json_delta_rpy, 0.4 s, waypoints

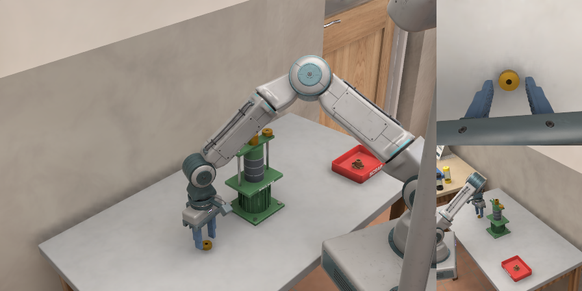R 352 467 813, 0 0 -100, -53 85 0, 44. Camera -646 733 1719, 82 -26 -51, -34 -94 -6

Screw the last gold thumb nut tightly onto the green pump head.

{"arm": {"position": {"x": -0.1, "y": 0.2, "z": -13.9}, "rotation": {"roll": 0.1, "pitch": -0.1, "yaw": -0.1}}}
